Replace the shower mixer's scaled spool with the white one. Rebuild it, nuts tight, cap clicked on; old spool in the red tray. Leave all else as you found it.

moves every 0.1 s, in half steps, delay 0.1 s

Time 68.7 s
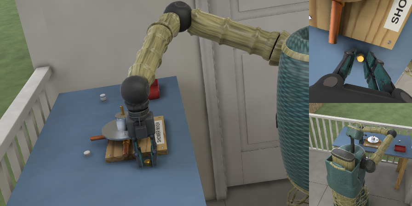C523 R472666538500600500600500501035e514583649

R499488498
R500476500500506500500
R499460511500536500500
R495448523500568500493
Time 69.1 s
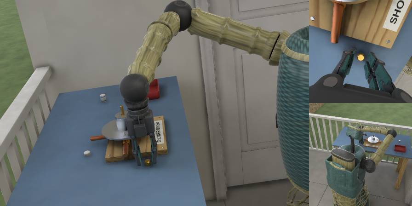C523 R472664538500600500600500499035e515582649

R489444537500588500500
R484444548500596500500
R483444554500598500500
R483446561500598500500
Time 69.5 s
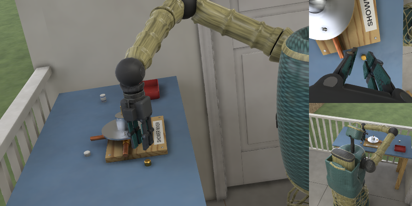C523 R469651547500600500577500436028e524567653

R480448564499596498500
R478450567499596498500
R479454568500598500500
R480456570500598500500
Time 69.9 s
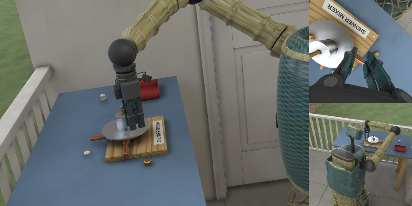C523 R464640561500600499514499401028e535556658

R480460570502596499500
R478466571502596499500
R479472568500598500500
R478476567500598500500
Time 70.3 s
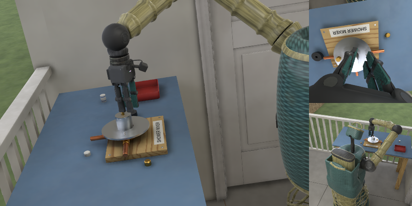C523 R460633575500600500453500412028e542549660

R480486564502596499500
R482496559502596499500
R483508554500598500500
R485522549500596500500
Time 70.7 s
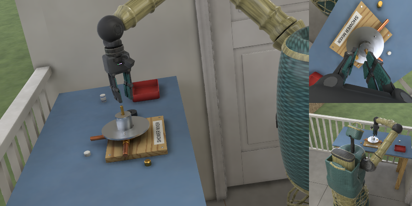C523 R456630589500600500406500466028e550542659

R489544535502586499500
R493562522502572499500
R497564510500542500500
R499558504e482516502
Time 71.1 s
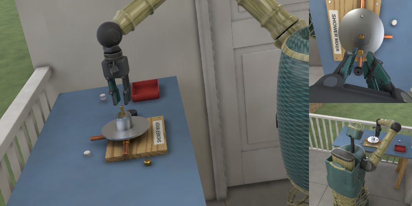C523 R453639597500600500404500529028e551538654

R501550502
R500542500
R501528497
R501518497500500500472
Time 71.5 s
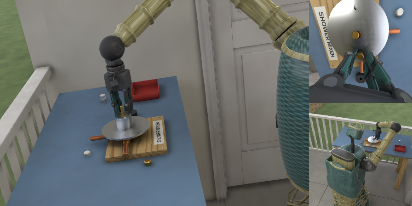C523 R453651598500600500406500535028e547541654

R500510500
hold
hold
hold
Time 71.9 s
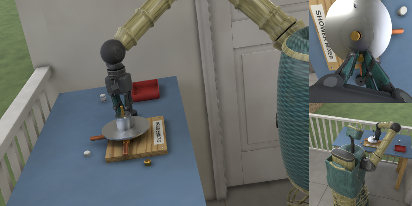C523 R453652597500600500406500535018e546542654

hold
R500502500501456502500
R500502500501410502500
R498502501500392500500
R497502499500390500500
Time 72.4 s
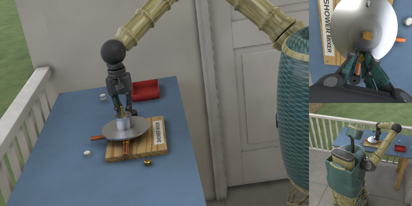C523 R453652598500600500400500504017e545545659

R497502499500390500500
R497502499498390501500
R497502499498390501500
R497502499498392501500
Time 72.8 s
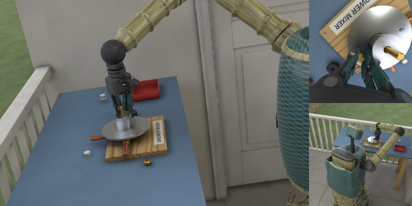C523 R453652598500600501428500431017e543556669

R497502499500392500500
R497502499500390500500
R497502499500390500500
R497502499500390500500
